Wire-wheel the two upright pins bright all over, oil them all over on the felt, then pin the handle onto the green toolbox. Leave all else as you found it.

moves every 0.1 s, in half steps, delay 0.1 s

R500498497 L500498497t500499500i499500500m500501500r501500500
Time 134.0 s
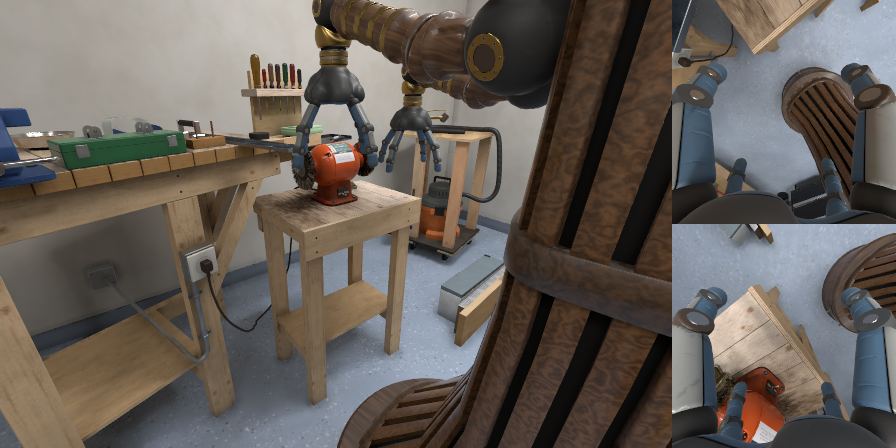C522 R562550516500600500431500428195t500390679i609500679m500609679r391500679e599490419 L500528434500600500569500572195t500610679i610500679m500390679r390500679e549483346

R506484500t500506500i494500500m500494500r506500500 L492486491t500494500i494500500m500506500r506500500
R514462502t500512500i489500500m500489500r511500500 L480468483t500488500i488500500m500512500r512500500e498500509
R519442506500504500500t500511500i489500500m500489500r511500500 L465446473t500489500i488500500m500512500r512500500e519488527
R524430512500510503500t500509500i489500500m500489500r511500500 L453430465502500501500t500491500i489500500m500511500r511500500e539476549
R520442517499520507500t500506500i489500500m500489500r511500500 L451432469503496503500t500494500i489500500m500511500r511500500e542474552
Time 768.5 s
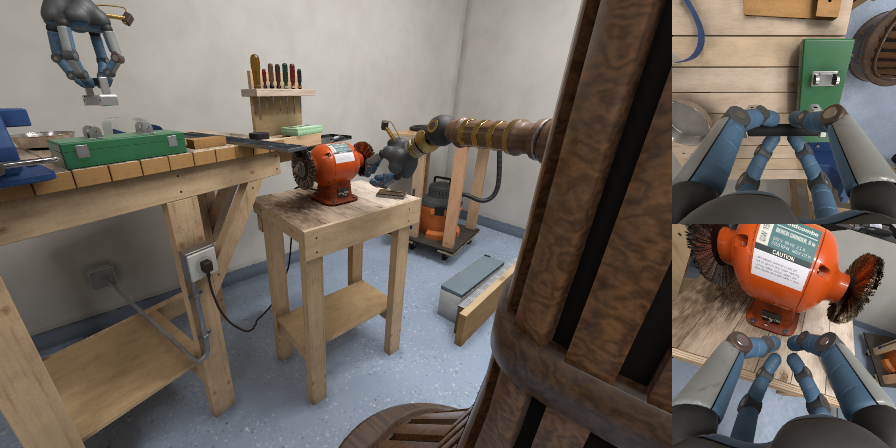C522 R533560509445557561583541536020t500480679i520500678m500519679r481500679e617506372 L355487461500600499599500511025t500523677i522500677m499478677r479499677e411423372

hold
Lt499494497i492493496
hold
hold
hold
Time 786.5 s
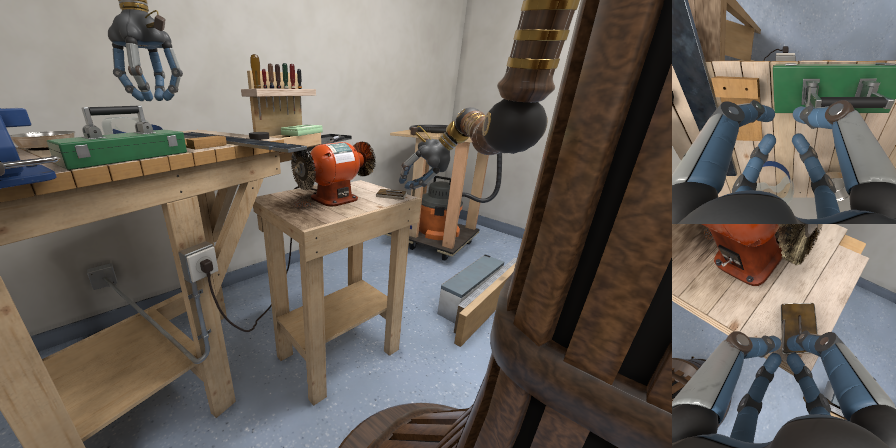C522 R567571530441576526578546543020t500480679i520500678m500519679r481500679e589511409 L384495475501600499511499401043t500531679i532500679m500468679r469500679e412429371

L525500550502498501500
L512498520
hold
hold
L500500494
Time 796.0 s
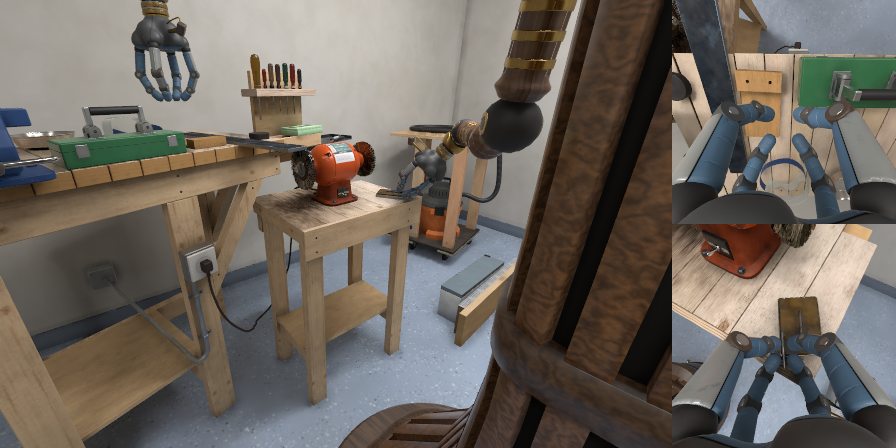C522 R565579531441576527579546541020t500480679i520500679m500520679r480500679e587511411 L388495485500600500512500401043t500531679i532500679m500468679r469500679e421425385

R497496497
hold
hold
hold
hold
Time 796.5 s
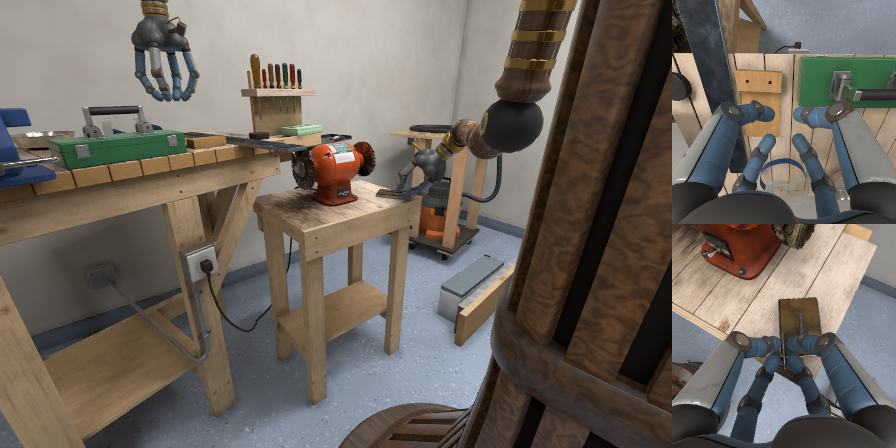C522 R565579531441576527579546541020t500480679i520500679m500520679r480500679e587511411 L388495485500600500512500401043t500531679i532500679m500468679r469500679e421425385

hold
hold
hold
hold
hold
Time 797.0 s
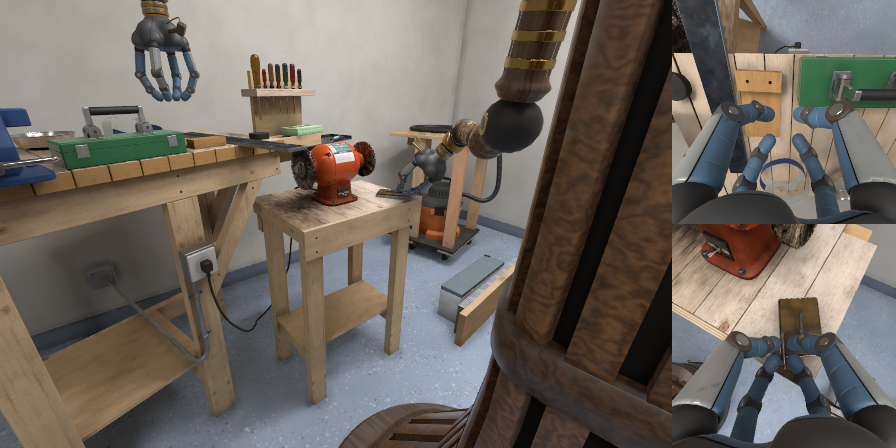C522 R565579531441576527579546541020t500480679i520500679m500520679r480500679e587511411 L388495485500600500512500401043t500531679i532500679m500468679r469500679e421425385

hold
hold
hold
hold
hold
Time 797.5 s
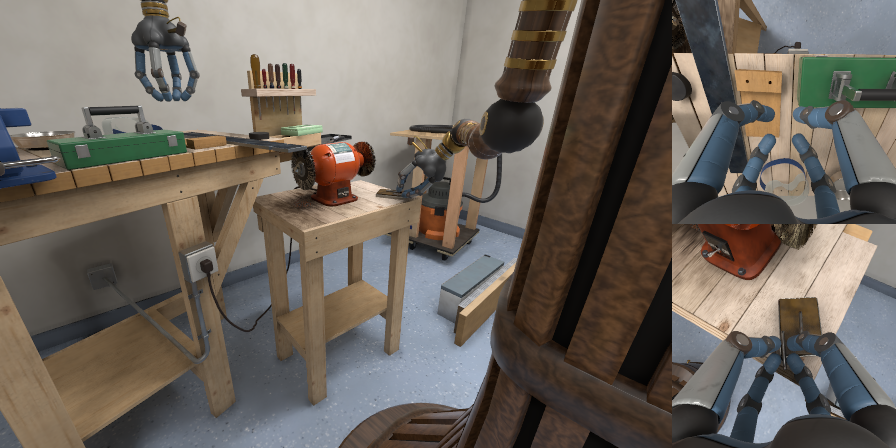C522 R565579531441576527579546541020t500480679i520500679m500520679r480500679e587511411 L388495485500600500512500401043t500531679i532500679m500468679r469500679e421425385

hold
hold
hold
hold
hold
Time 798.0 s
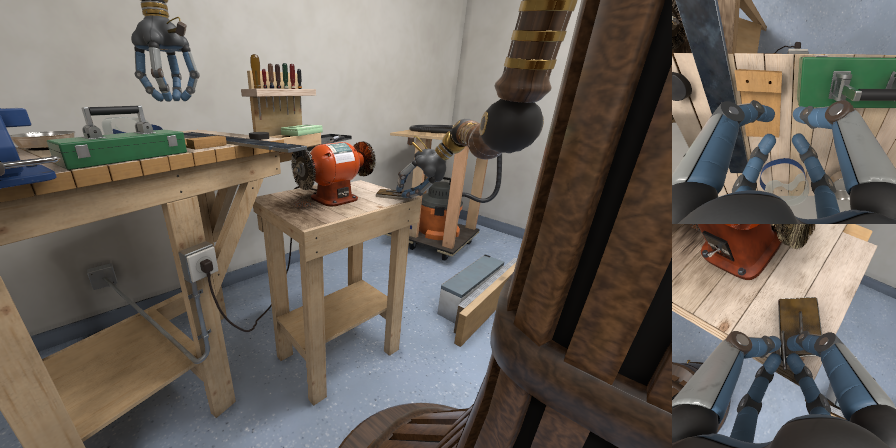C522 R565579531441576527579546541020t500480679i520500679m500520679r480500679e587511411 L388495485500600500512500401043t500531679i532500679m500468679r469500679e421425385

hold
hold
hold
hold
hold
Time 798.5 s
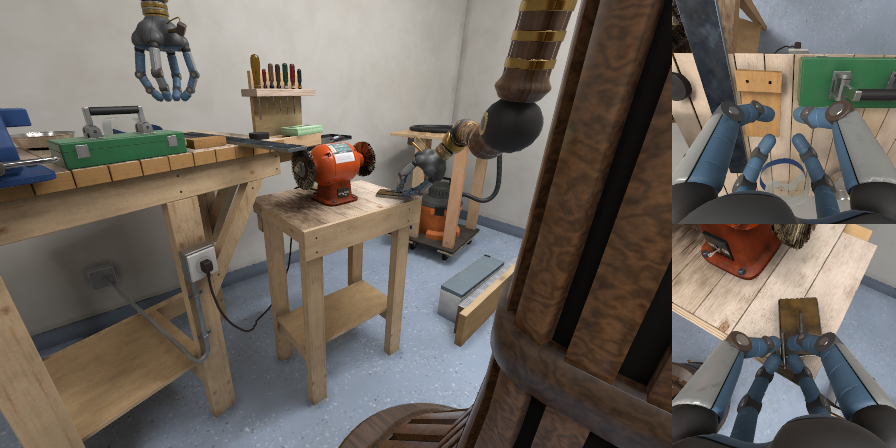C522 R565579531441576527579546541020t500480679i520500679m500520679r480500679e587511411 L388495485500600500512500401043t500531679i532500679m500468679r469500679e421425385

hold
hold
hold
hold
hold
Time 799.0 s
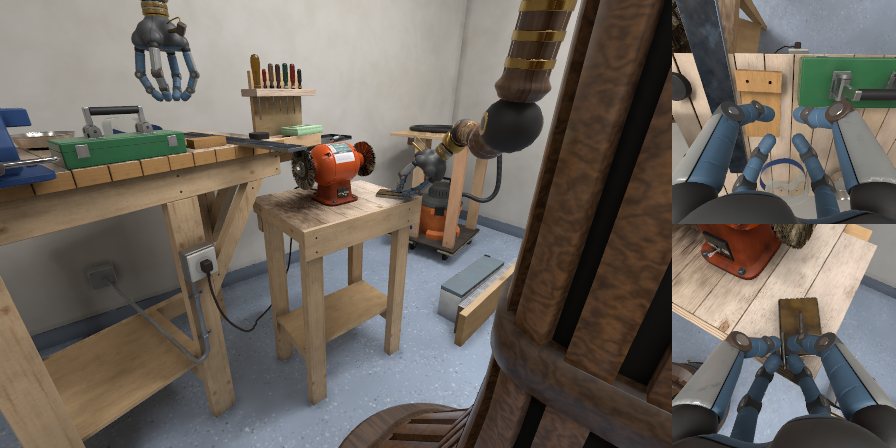C522 R565579531441576527579546541020t500480679i520500679m500520679r480500679e587511411 L388495485500600500512500401043t500531679i532500679m500468679r469500679e421425385

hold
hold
R503498497502500501500
R507500495503498505500
R512502492504496511500
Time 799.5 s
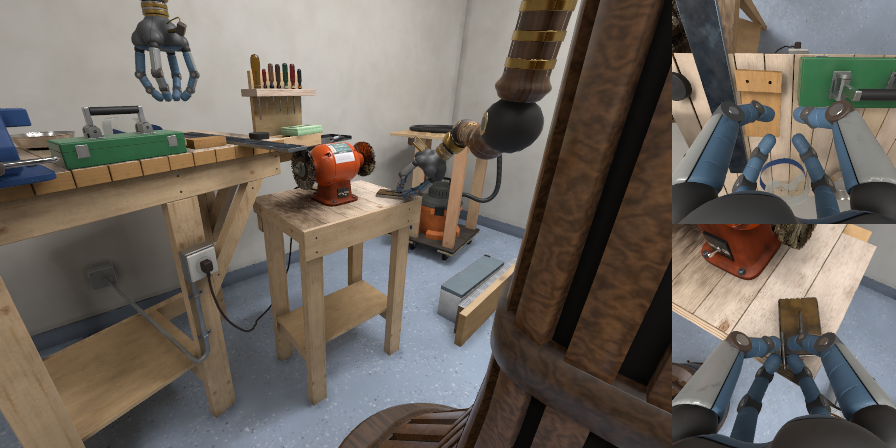C522 R565579531441576527578546542020t500480679i520500679m500520679r480500679e588511410 L388495485500600500512500401043t500531679i532500679m500468679r469500679e421425385

R515502492507494514500
R514502493507494514500
R511504493505494512500
R504506495
R500508497
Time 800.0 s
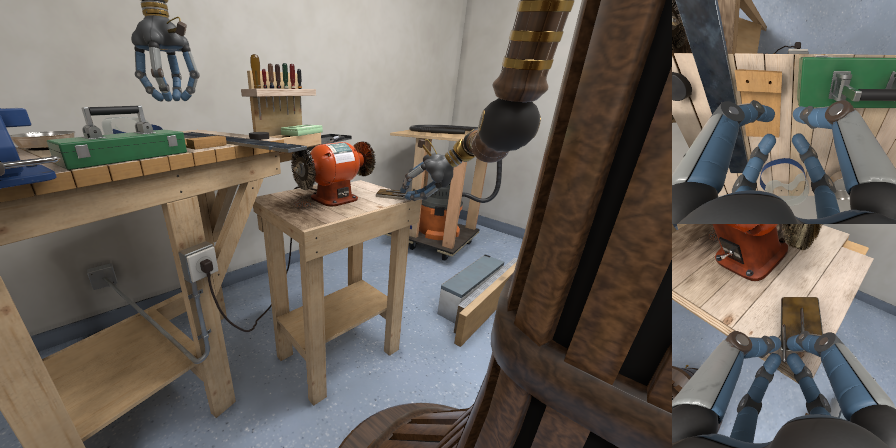C522 R568581530431567527570553548020t500480679i520500679m500520679r480500679e587510413 L388495485500600500512500401043t500531679i532500679m500468679r469500679e421425385

R498508499
R500504497
hold
Rt500502500i497500500m500497500r503500500
Rt500502500i497500499m500497499r503500499
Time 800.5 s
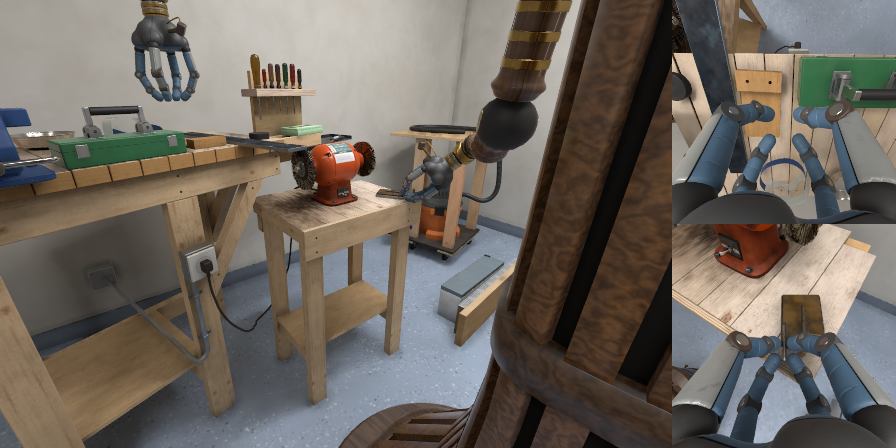C522 R568582530431567527570553548020t500480679i520500679m500520679r481500679e587510414 L388495485500600500512500401043t500531679i532500679m500468679r469500679e421425385

Rt500502499
Rt500502500i499500500m500499500r501500500
Rt500501499i498500499m500498499r502500499
R500498497
Rt500499500i501500500m500501500r499500500
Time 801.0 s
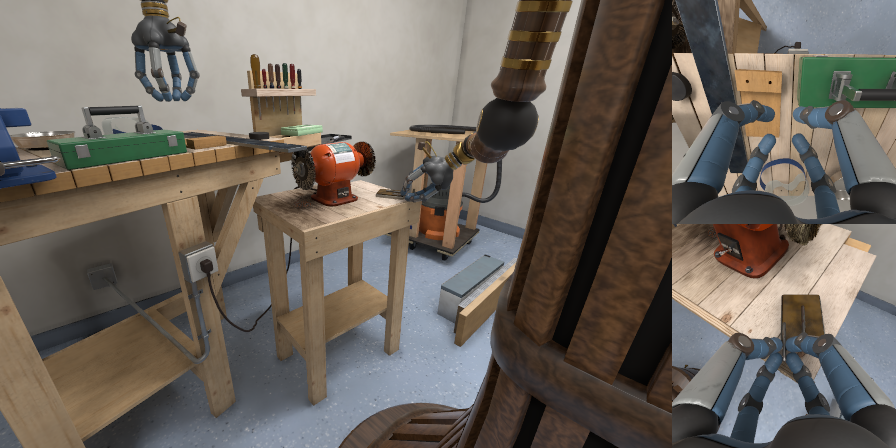C522 R568582530431567527570553548014t500483678i517500678m500516678r484500678e587510414 L388495485500600500512500401043t500531679i532500679m500468679r469500679e421425385

Rt500501500i499500500m500499500r501500500
hold
hold
hold
Rt500499501i501500501m500501501r499500501
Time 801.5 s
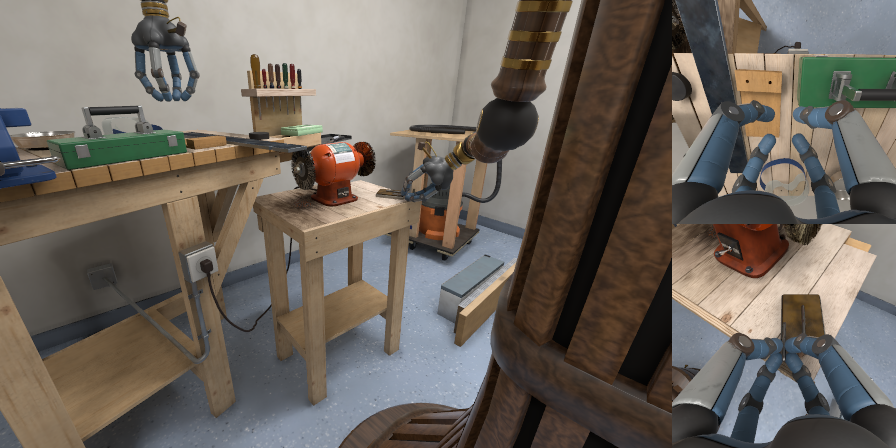C522 R568582530431567527570553548012t500484678i516500678m500516678r485500678e587510414 L388495485500600500512500401043t500531679i532500679m500468679r469500679e421425385

hold
hold
hold
hold
hold
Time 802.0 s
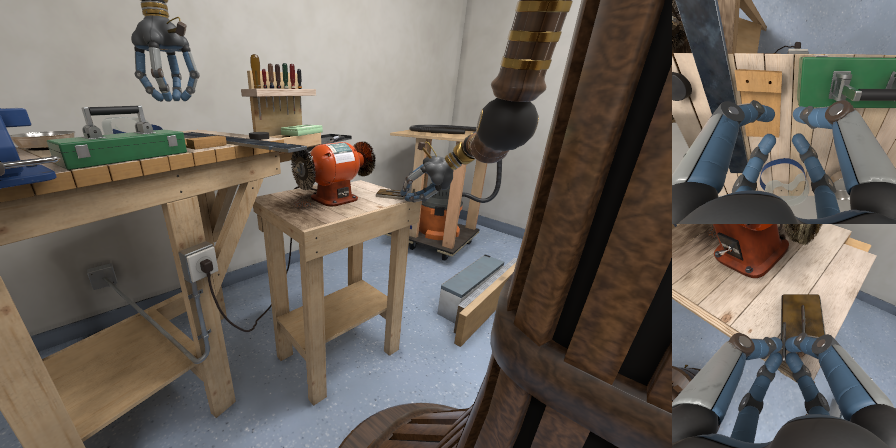C522 R568582530431567527570553548014t500483679i517500679m500517679r483500679e587510414 L388495485500600500512500401043t500531679i532500679m500468679r469500679e421425385

hold
hold
hold
hold
hold
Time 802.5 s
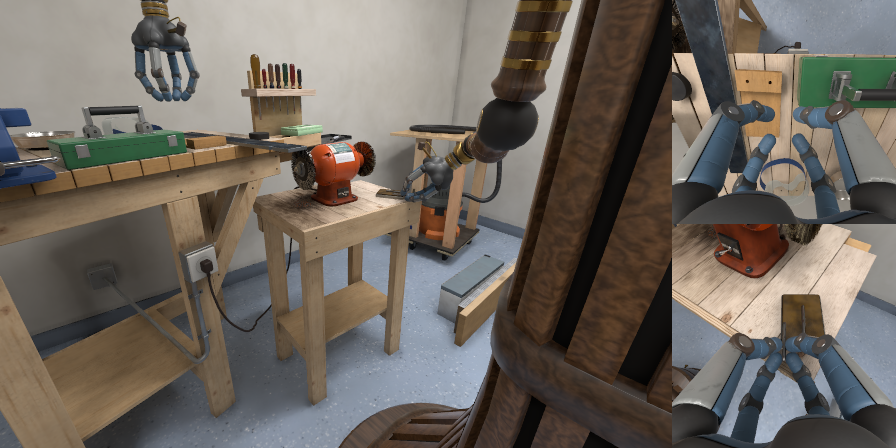C522 R568582530431567527570553548014t500483679i517500679m500517679r483500679e587510414 L388495485500600500512500401043t500531679i532500679m500468679r469500679e421425385

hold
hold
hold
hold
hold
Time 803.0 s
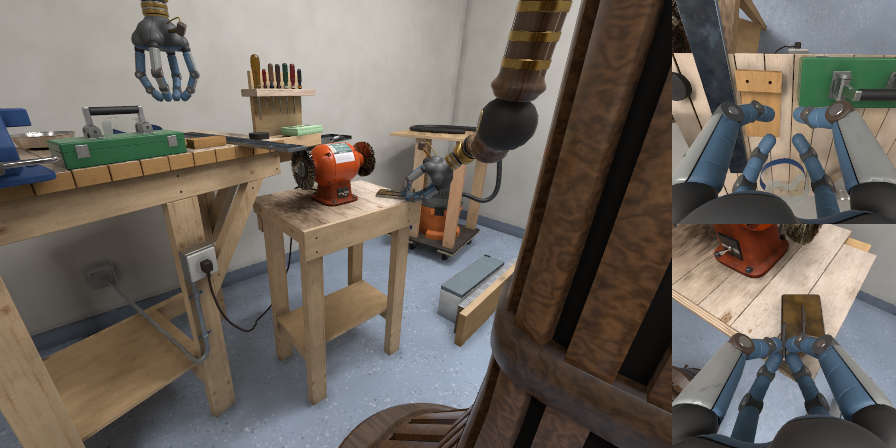C522 R568582530431567527570553548014t500483679i517500679m500517679r483500679e587510414 L388495485500600500512500401043t500531679i532500679m500468679r469500679e421425385

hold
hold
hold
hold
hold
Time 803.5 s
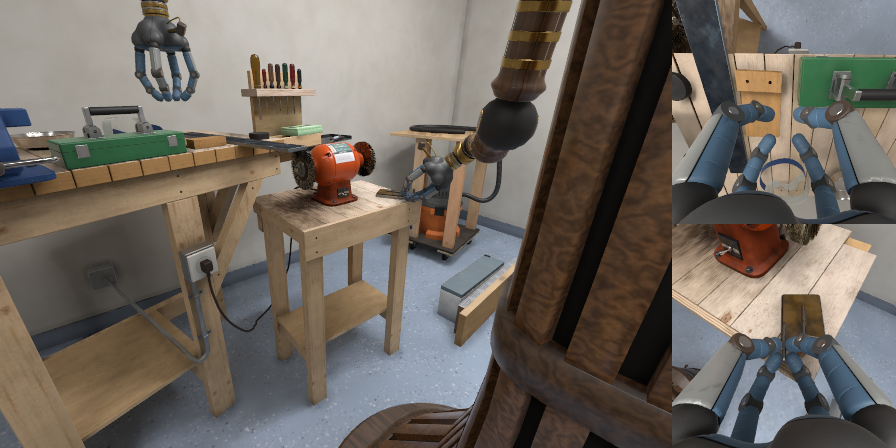C522 R568582530431567527570553548014t500483679i517500679m500517679r483500679e587510414 L388495485500600500512500401043t500531679i532500679m500468679r469500679e421425385

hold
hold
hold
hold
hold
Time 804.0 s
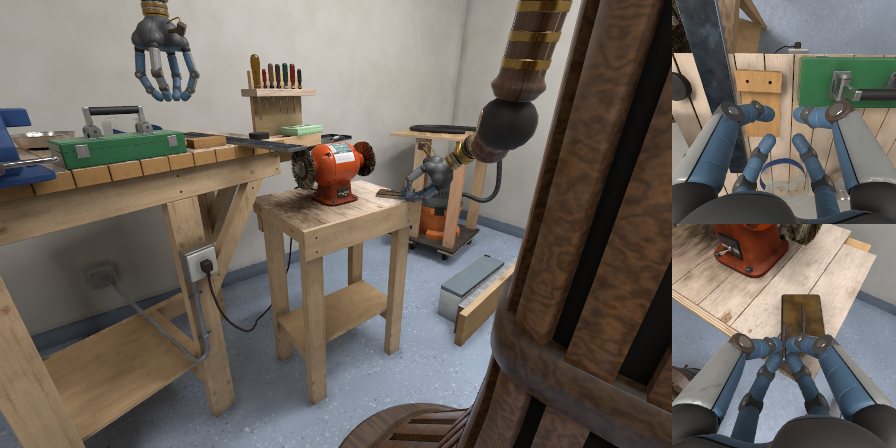C522 R568582530431567527570553548014t500483679i517500679m500517679r483500679e587510414 L388495485500600500512500401043t500531679i532500679m500468679r469500679e421425385

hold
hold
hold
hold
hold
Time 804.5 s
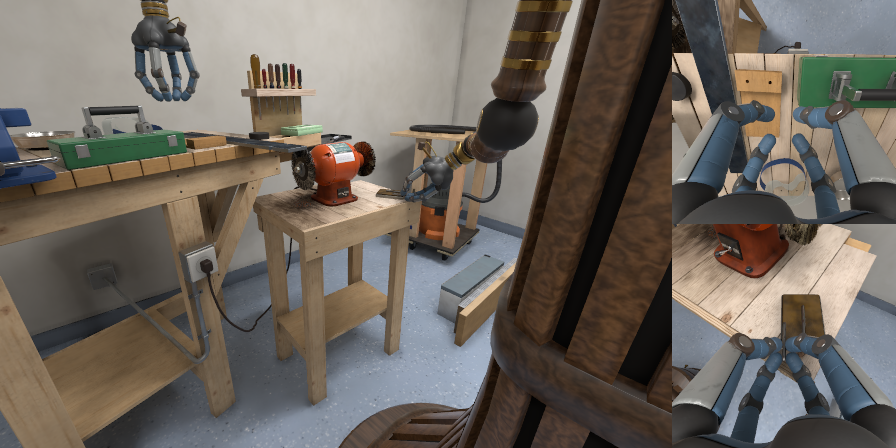C522 R568582530431567527570553548014t500483679i517500679m500517679r483500679e587510414 L388495485500600500512500401043t500531679i532500679m500468679r469500679e421425385

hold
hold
R500496497
R500494497
R500492497
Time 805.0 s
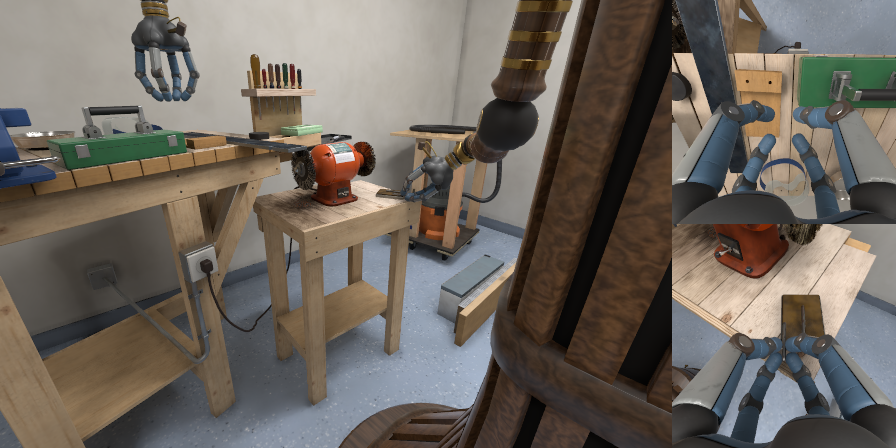C522 R568582530431567527570553548014t500483679i517500679m500517679r483500679e587510414 L388495485500600500512500401043t500531679i532500679m500468679r469500679e421425385

R498488499
R498486499
R498486499
R498486499
R497484497
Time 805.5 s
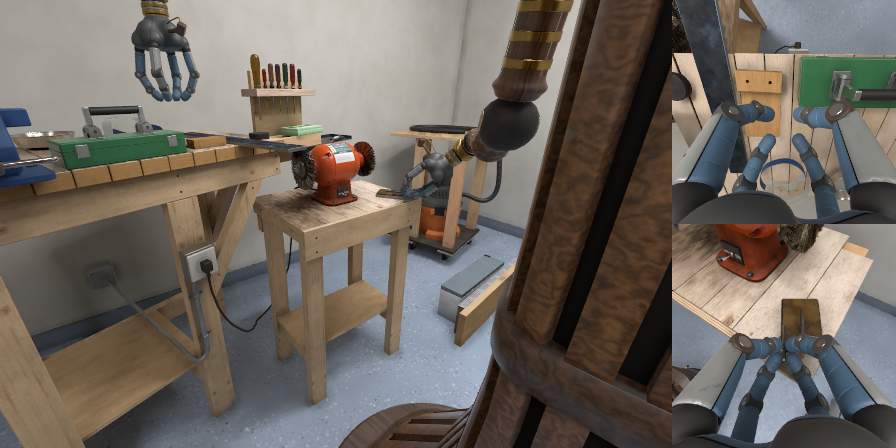C522 R568579530431567527570553548014t500483679i517500679m500517679r483500679e587510413 L388495485500600500512500401043t500531679i532500679m500468679r469500679e421425385

R497484497
R496484499
R494484500
R494484500
R494484500
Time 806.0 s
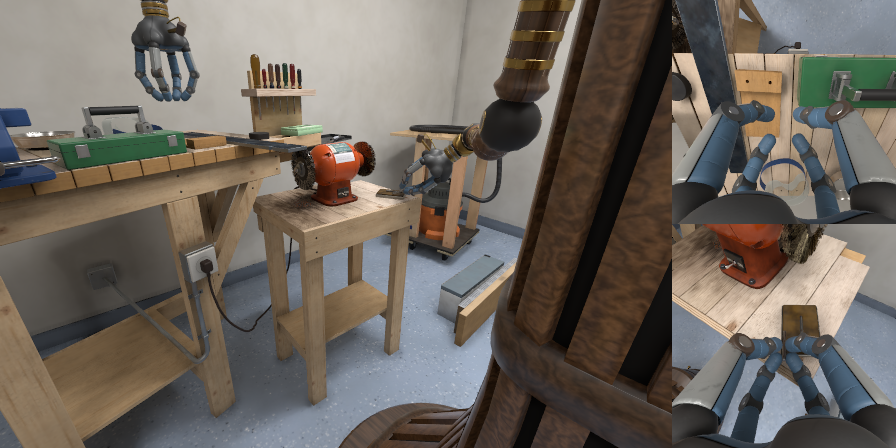C522 R566576530431567527570553548014t500483679i517500679m500517679r483500679e588510412 L388495485500600500512500401043t500531679i532500679m500468679r469500679e421425385

R494486500
R496490499
hold
hold
hold
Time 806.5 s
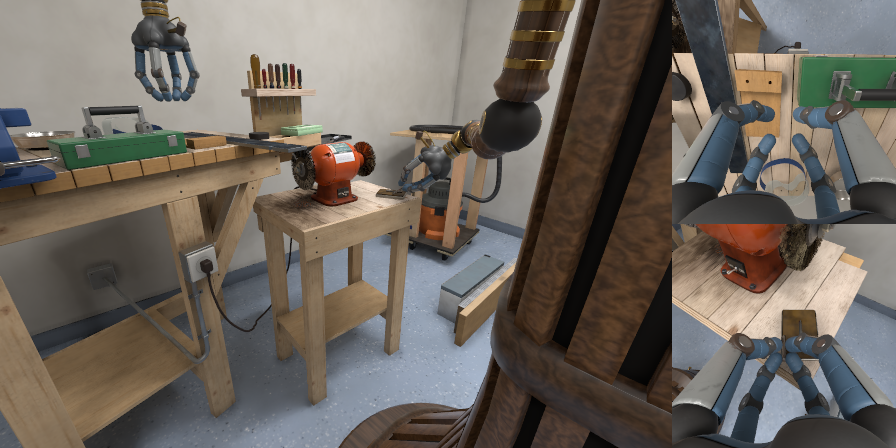C522 R565574531431567527570553548014t500483679i517500679m500517679r483500679e587511412 L388495485500600500512500401043t500531679i532500679m500468679r469500679e421425385

hold
hold
hold
hold
hold
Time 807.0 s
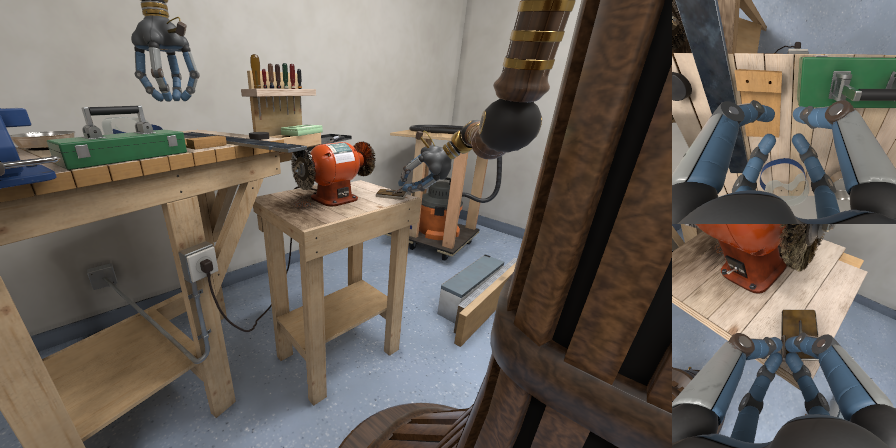C522 R565574531431567527570553548014t500483679i517500679m500517679r483500679e588511412 L388495485500600500512500401043t500531679i532500679m500468679r469500679e421425385

hold
hold
hold
hold
Rt500505500i495500500m500495500r505500500
hold
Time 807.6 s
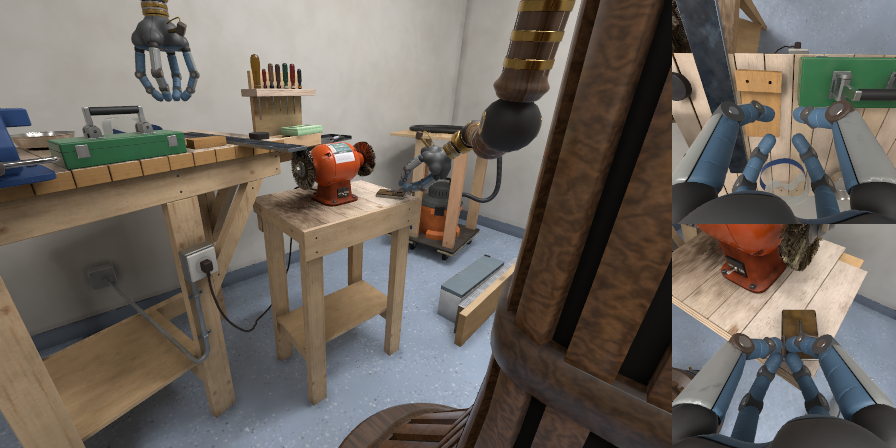C522 R565574531431567527570553548014t500483679i517500679m500517679r483500679e587511412 L388495485500600500512500401043t500531679i532500679m500468679r469500679e421425385

Rt500505500i495500500m500494500r506500500
Rt500505500i494500500m499500499r500501499
Rt500505500i494500500m499501499
Rt500506499i493500499
Rt500503498i495500497m500494498r506500498
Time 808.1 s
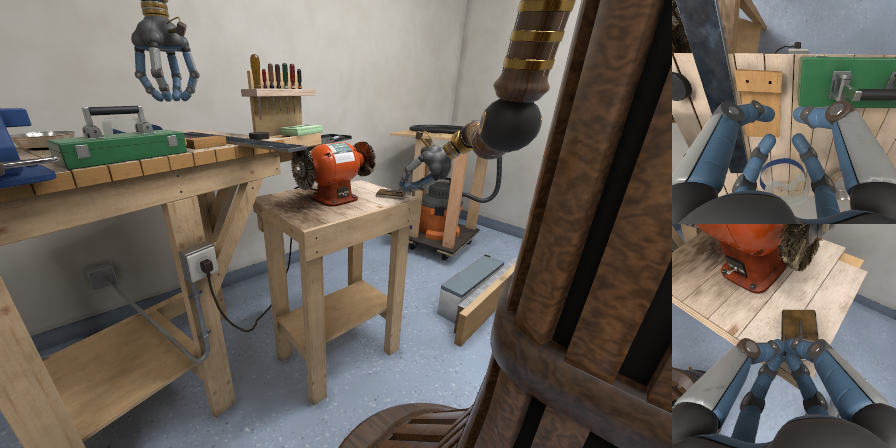C522 R565574531431567527570553548007t500489680i512500680m500515680r485500680e587511412 L388495485500600500512500401043t500531679i532500679m500468679r469500679e421425385

Rt500503497i494499495m500491497r508500497
R500498497t500504497i493498495m500490497r509500497
Rt500504498m500492497r508500497
Ri493500497r508501497
R500500497t500505497m499493496
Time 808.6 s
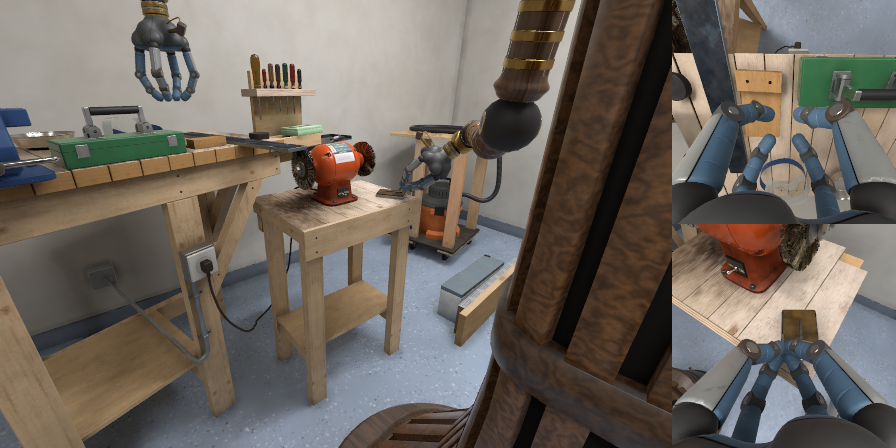C522 R565574531431567527570553548002t500490679i509500679m501512679r488499679e588511412 L388495485500600500512500401043t500531679i532500679m500468679r469500679e421425385

Ri493501496r508500496
Rm498492496
Rr509500495
Ri493501496
hold
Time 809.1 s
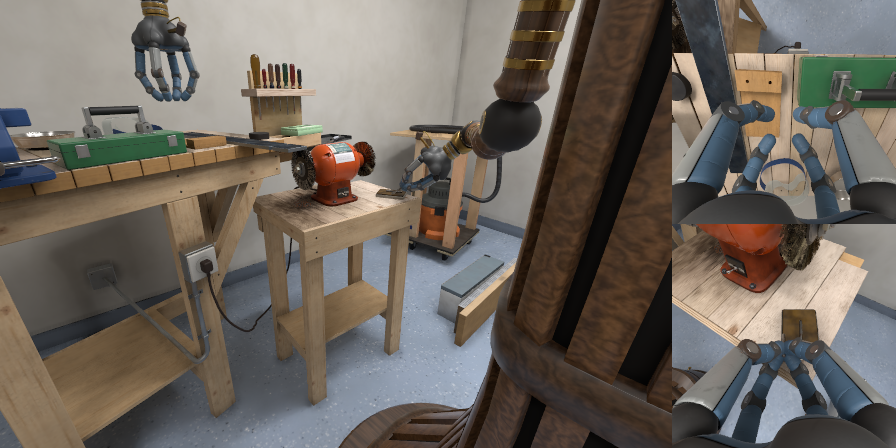C522 R565574531431567527570553548001t500491678i509500679m501512679r488499679e587511412 L388495485500600500512500401043t500531679i532500679m500468679r469500679e421425385

Rm499491495
hold
hold
R505486497t500506497i491502495m499490494r511500494
R511474493t500508496i489502494m499488493r513500492
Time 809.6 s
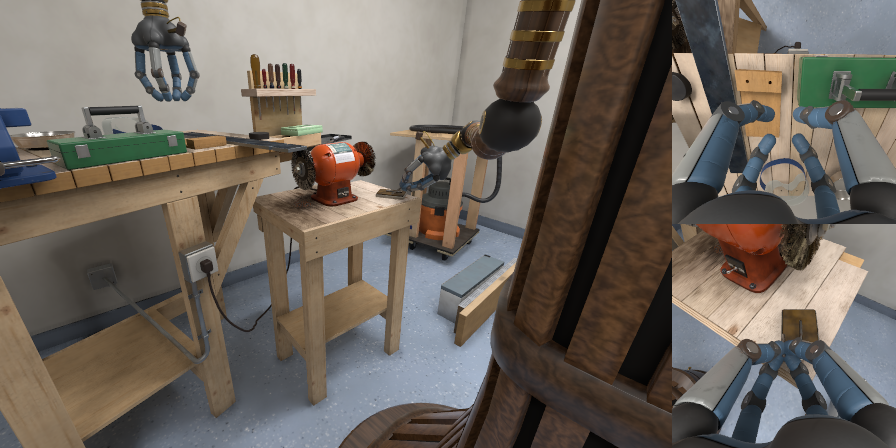C522 R566574531431567527570553548001t500491679i509500679m501511679r488499679e587511412 L388495485500600500512500401043t500531679i532500679m500468679r469500679e421425385

R511464491506496500500m498487493r514500492
R508454491515488497500
R495448493531476492500
R484450494546464489500m498487492
R474450494556456487500
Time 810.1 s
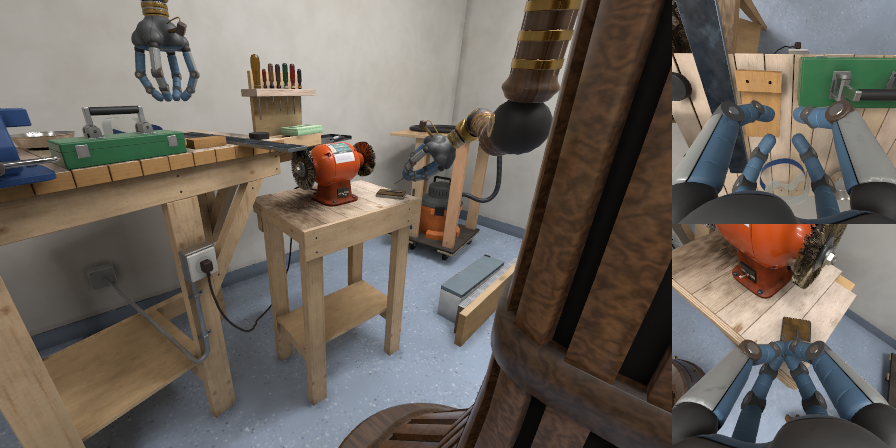C522 R566562530430566529565539565001t500491679i509500679m501511679r489499679e590511408 L388495485500600500512500401043t500531679i532500679m500468679r469500679e421425385

R468450491561454484500
R464452490562454482500
R462454486562456482500
R462454483562456482500
R460456482564456481500
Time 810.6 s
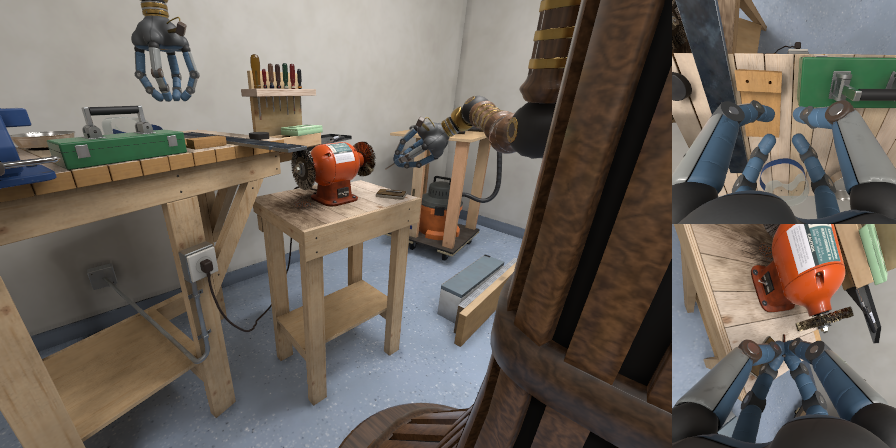C522 R556548527427559535525476594001t500491679i509500679m501511679r489499679e598512398 L388495485500600500512500401043t500531679i532500679m500468679r469500679e421425385

R456458481564458481500e533496473
R453458478565460479500e536496473
R450460476565460479500e533496473
R450462473563462478500
R447462470565464476500
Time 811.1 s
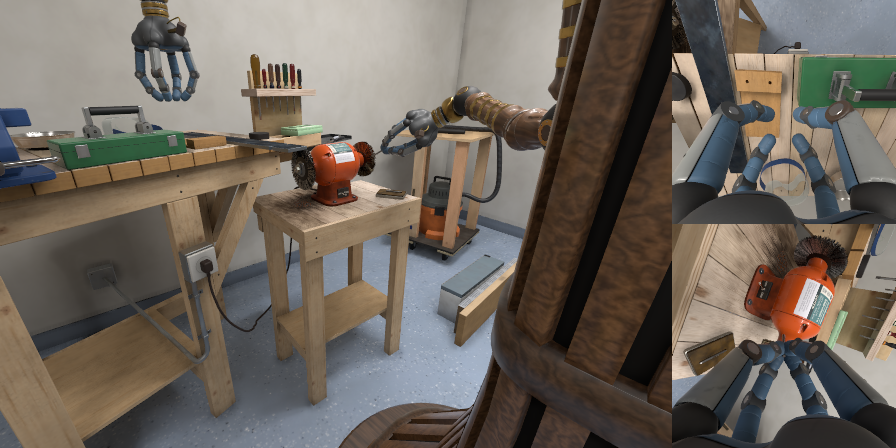C522 R544538522424552539485428568001t500491679i509500679m501511679r489499679e606511392 L388495485500600500512500401043t500531679i532500679m500468679r469500679e421425385

R443464468568464476500
R442466466568464476500
R440466465566466475500
R436468461566468472500t501507496i490502495r515501492
R434470460567470473500
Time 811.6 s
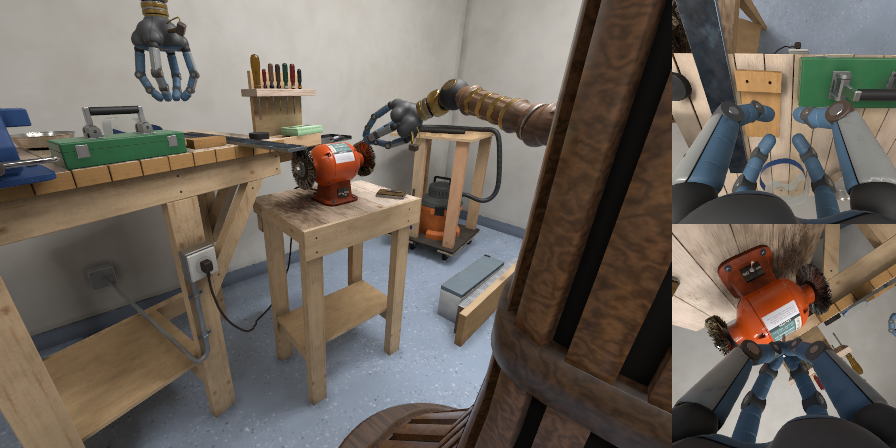C522 R527528514422545544451413502001t500491679i509500679m501511679r489499679e616508385 L388495485500600500512500401043t500531679i532500679m500468679r469500679e421425385

R433470456567470473500
R431472454567470470500
R427474453567472470500
R424476451567474470500
R423476448568476469500
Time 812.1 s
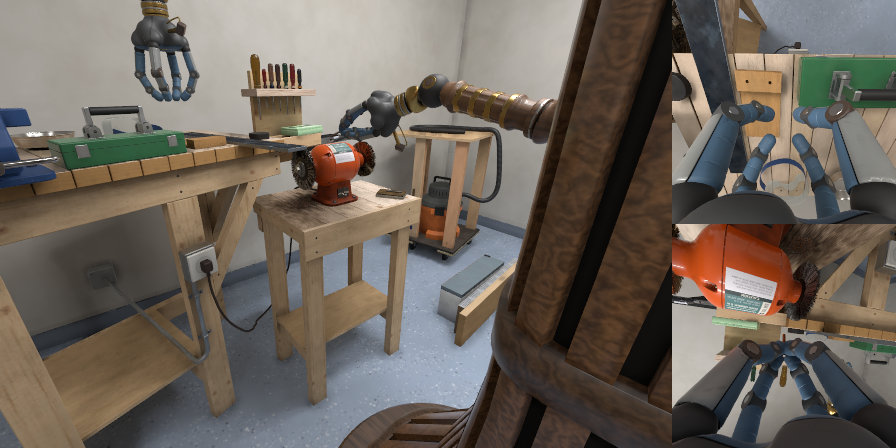C522 R507521502421537549439450439001t500491679i509500679m501511679r489499679e624506384 L388495485500600500512500401043t500531679i532500679m500468679r469500679e421425385

R420476445568476469500
R417478443567478468500
R416482442567480468500
R414482440568480466500t501507495r515500490
R411482438568482466500t501507495
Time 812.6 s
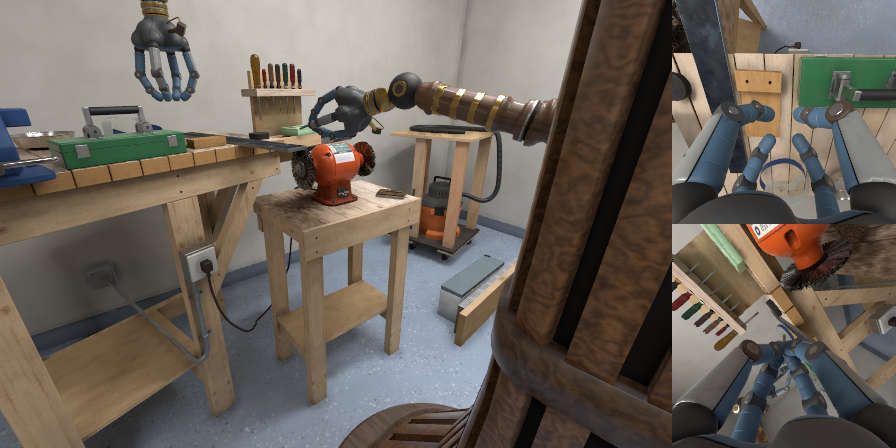C522 R481514486420528554453527416001t500491679i509500679m501511679r489499679e622507387 L388495485500600500512500401043t500531679i532500679m500468679r469500679e421425385

R408484435567484465500t501507496
R407486434568484463500
R404488431568484463500
R402488430568486463500
R401488429569488462500
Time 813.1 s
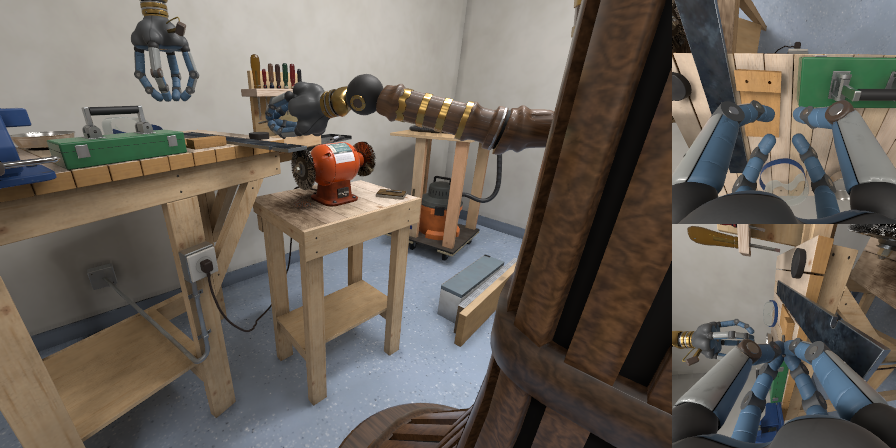C522 R457511470420520557481581445001t500491679i509500679m501511679r489499679e611510389 L388495484500600500512500401043t500531679i532500679m500468679r469500679e421425385

R399490424569490462500
R396492422566490462500
R394494421568492460500t501507496r515501491
R391496418568494460500t501507496
R388496418565494461500t501507496i491501494
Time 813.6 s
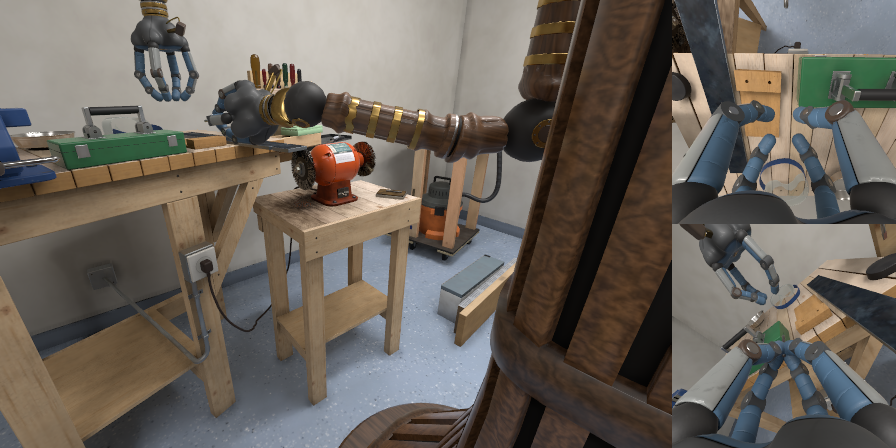C522 R427509448421511560520598508001t500491679i509500679m501511679r489499679e589512394 L388495484500600500512500401043t500531679i532500679m500468679r469500679e421425385

R390498422562496461500t501507496 L503498497
R395502432557496464500t501507496
R413510463539498476500t501507496m498487492
R434516497519498487500t502507496i491502495
R457518516505498494500t502507496
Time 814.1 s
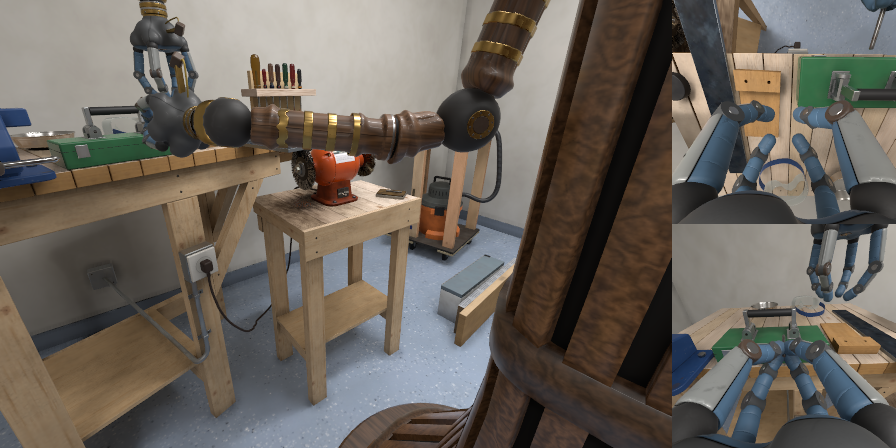C522 R399510433422504563546572552001t500491679i509500679m501511679r489499679e560508397 L388495484500600500512500401043t500531679i532500679m500468679r469500679e421425385

R476514522t502507496
R493506515t502507496
Rt502507496
Rt502507496
Rt502507496
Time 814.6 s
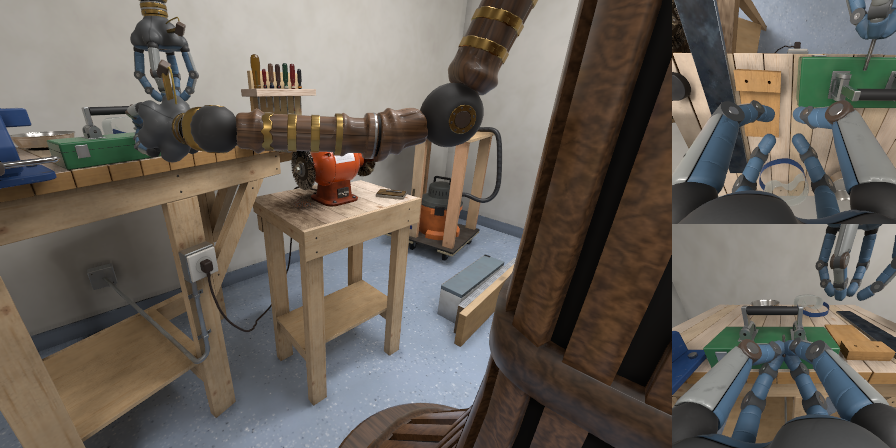C522 R393513436422504562546571553001t500491679i509500679m501511679r489499679e553505398 L388495484500600500512500401043t500531679i532500679m500468679r469500679e421425384

Rt502507496m498486492
Rt502507496
R504500501t502507496
R506500502t502507496i491501495
Rt502507496
Rt502507496
Rt502507496
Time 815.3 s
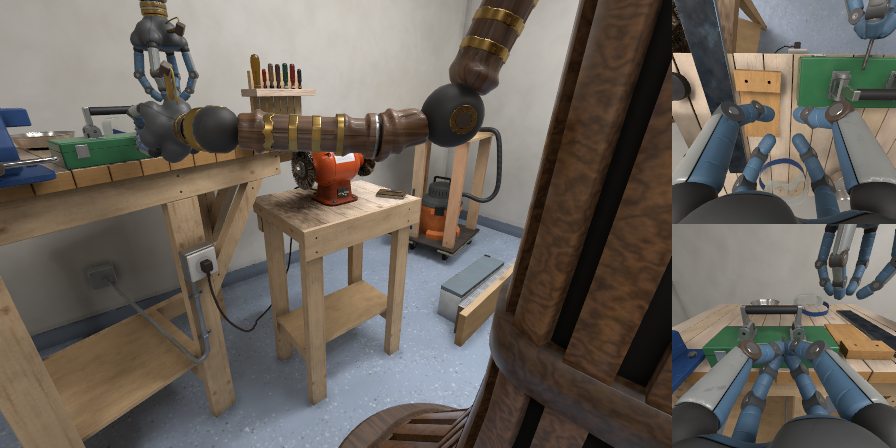C522 R394513436422505562546571553001t500491679i509500679m501511679r489499679e553505398 L388495484500600500512500401043t500531679i532500679m500468679r469500679e421425384

Rt502507496
R504496501t502507496
R508496506t502507496
R511498512502502501500t502507496
R516500519t502507496
R517498523502502501500t502507496
R517498523t502507496
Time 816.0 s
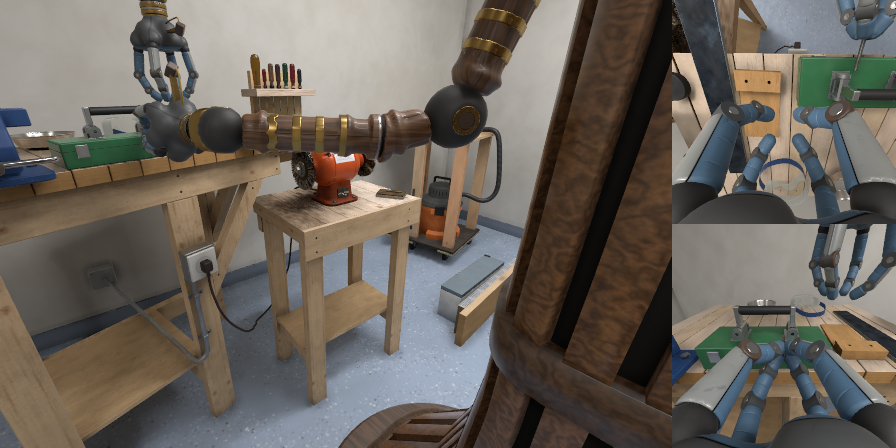C522 R396513439422504563547571553001t500491679i509500679m501511679r489499679e555506398 L388495484500600500512500401043t500531679i532500679m500468679r469500679e421425384

R514498517500502500500t502507496
Rt502507496
Rt502507496
Rt502507496
Rt502507496
Rt502507496
Rt502507496
Rt502507496
R502498504t502507496
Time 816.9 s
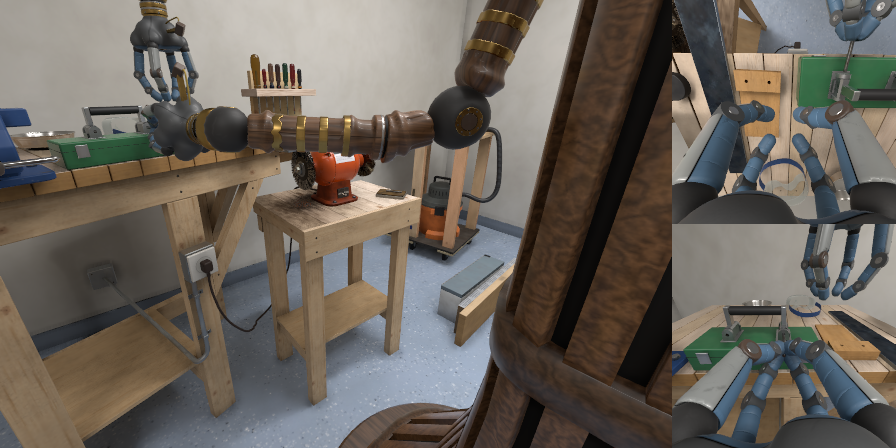C522 R398513442423504564547571553001t500491679i509500679m501511679r489499679e557506399 L388495484500600500512500401043t500531679i532500679m500468679r469500679e421425384

R500498506t502507496
R499498504t502507496
R499496502t502507496
Rt502507496
R503498500t502507496
